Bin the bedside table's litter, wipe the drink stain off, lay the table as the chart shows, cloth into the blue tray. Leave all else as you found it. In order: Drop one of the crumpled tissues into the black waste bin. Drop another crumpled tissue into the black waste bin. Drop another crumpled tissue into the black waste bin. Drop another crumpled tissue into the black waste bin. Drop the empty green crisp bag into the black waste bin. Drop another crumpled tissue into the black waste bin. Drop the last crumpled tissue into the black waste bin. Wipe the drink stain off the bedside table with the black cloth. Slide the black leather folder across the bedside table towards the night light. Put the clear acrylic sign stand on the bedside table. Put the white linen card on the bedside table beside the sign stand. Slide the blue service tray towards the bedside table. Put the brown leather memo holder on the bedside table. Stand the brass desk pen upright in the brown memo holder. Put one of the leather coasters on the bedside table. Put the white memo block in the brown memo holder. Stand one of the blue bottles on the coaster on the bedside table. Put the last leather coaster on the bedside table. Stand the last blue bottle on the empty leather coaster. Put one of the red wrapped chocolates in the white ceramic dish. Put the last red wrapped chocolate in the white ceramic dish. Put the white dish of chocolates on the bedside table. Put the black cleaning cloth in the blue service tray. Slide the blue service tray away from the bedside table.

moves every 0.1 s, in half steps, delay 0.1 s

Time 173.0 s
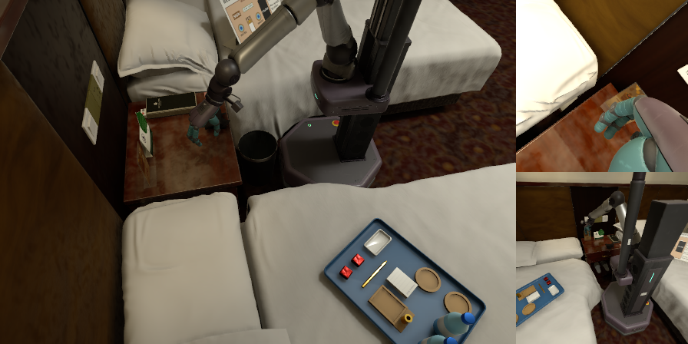C554 R458698433502600506415505447050t515515625i524580626m507579625r490540566l478540559e544604490

R636468449503476494500
R636468449503476494500
R634468448503474494500
R634468448503474494500
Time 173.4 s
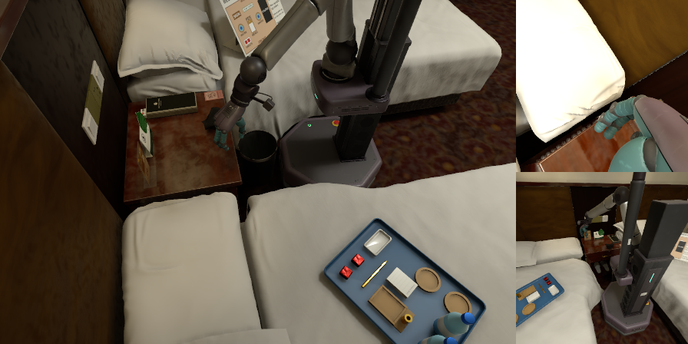C554 R480693424504600508423508436050t515515625i524580626m507579625r490540566l478540559e555598494

R634468448503472494500
R636468449503472494500
R636468449503472494500
R638468449503472496500
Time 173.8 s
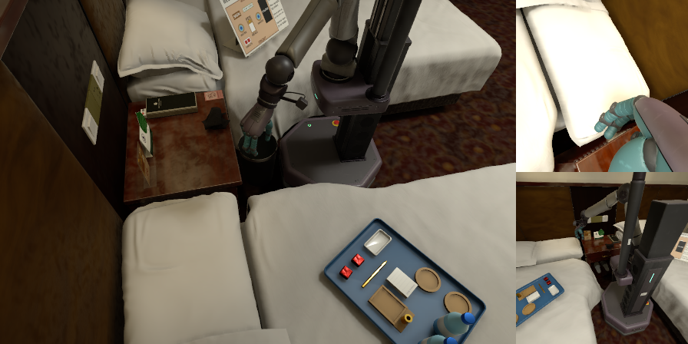C554 R502687415505599511435512425050t515515625i524580626m507579625r490540566l478540559e563595497

R638468449503472496500
R636468451503472496500
R638468451505472497500e529498497
R635468453505472497500e528500493
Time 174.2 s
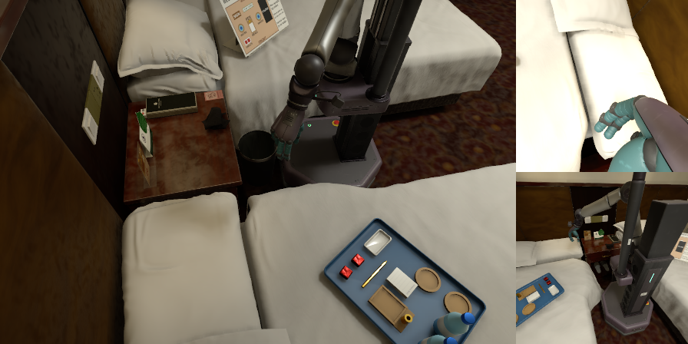C554 R525682407506599513447514416050t515515625i524580626m507579625r490540566l478540559e568593499

R637468453505472497500
R637468453503472496500
R637468453503472496500
R639470455505472497500
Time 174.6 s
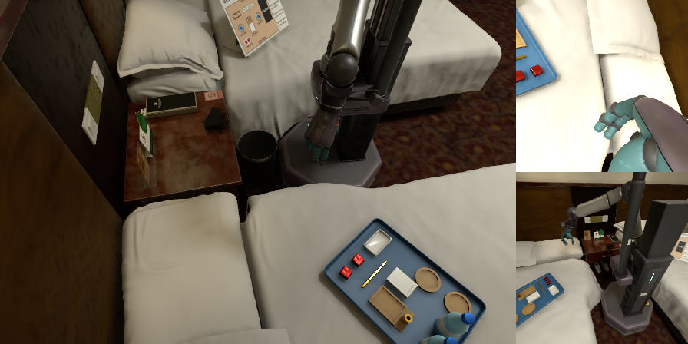C554 R548677399505598517462517409050t515515625i524580626m507579625r490540566l478540559e572593498

R639468455505470497500
R639468455505470497500
R637468455505472497500
R637470457505472497500
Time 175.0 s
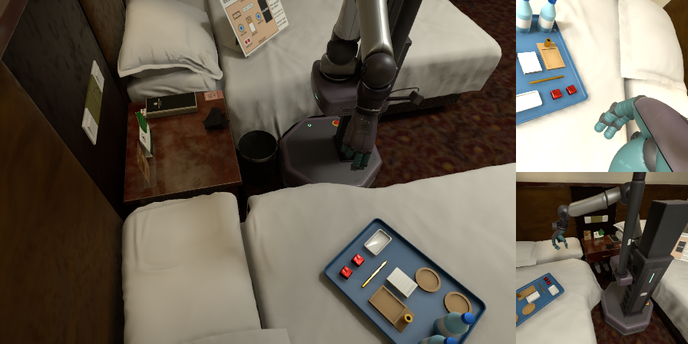C554 R571672391503598520478520405050t515515625i524580626m507579625r490540566l478540559e575595494

R635470457505472497500
R621472462503474496500
R600478468503480496500
R569484481500486498500
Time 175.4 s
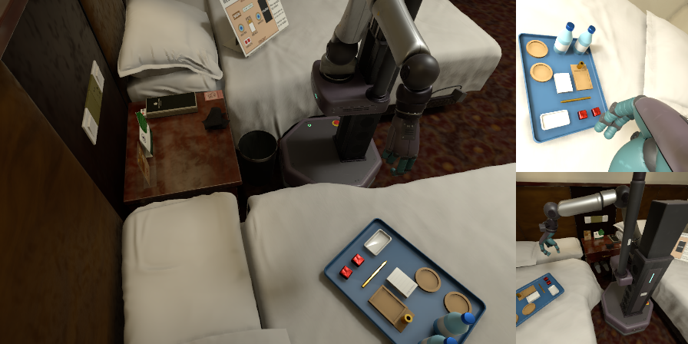C554 R593667384501597523494523403050t515515625i524580626m507579625r490540566l478540559e578598486

R539490489
hold
hold
hold
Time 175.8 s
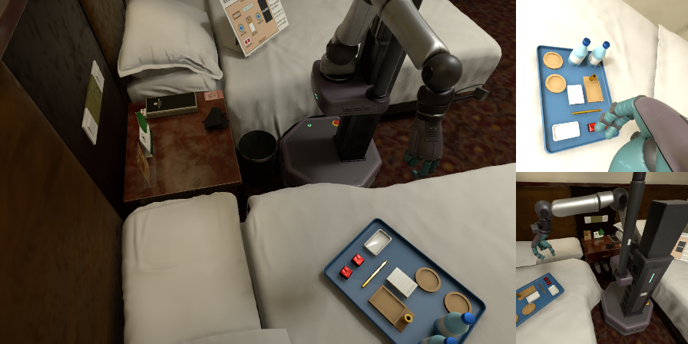C554 R602665381500597524500524403050t515515625i524580626m507579625r490540566l478540559e581600482

hold
hold
R498500502
R496500501
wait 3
